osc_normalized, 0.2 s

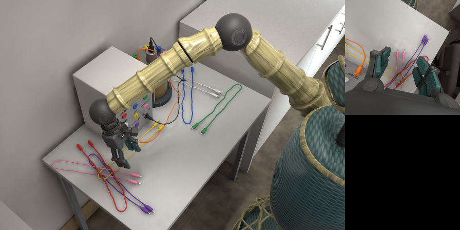R 724 139 166, -31 0 -95, 11 99 -4, 66. Base. Camera 357 805 1283, 19 -62 -76, -95 -31 2

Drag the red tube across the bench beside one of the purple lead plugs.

[0.049, 0.260, -0.131, -0.030, -0.144, -0.379, -0.19, 0.000, 0.000, 0.000]
